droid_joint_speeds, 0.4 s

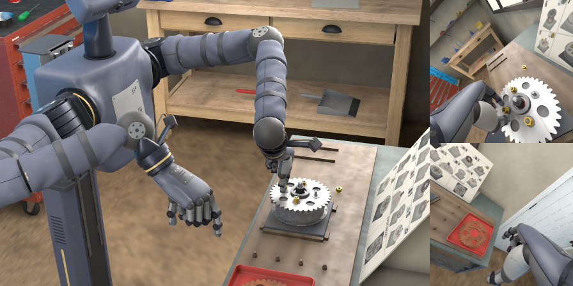R joints 119 81 -101 127 77 -76 48, 460 -324 1102, 0 0 -100, 100 0 0, 56, tips 15 -1 125, 15 95 126, 6 44 74, -10 40 65, -22 39 59. L joints 104 6 -115 84 101 -105 169, 506 76 972, 0 0 -100, 12 -99 0, 10, tips 15 -29 125, 15 -64 126, 7 -44 75, -10 -41 66, -22 -39 59. Torso joints 698. Base. Camera 939 -1208 1826, -38 79 -48, 91 42 -4

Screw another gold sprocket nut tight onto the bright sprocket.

[-0.01, -0.01, 0.00, 0.00, -0.01, 0.00, 0.01, 0.41, 0.000, 0.000, 0.000, 0.000, 0.000, 0.000, 0.000, 0.000, 0.000, 0.000, 0.000, 0.000, 0.000, 0.000, 0.000, 0.29, -0.24, -0.53, -0.20, 0.65, 0.33, 0.12, 0.90, 0.000, 0.000, 0.000, 0.000, 0.000, 0.000, 0.000, 0.000, 0.000, 0.000, 0.000, 0.000, 0.000, 0.000, 0.000, 0.002, 0.000, 0.000, 0.000]
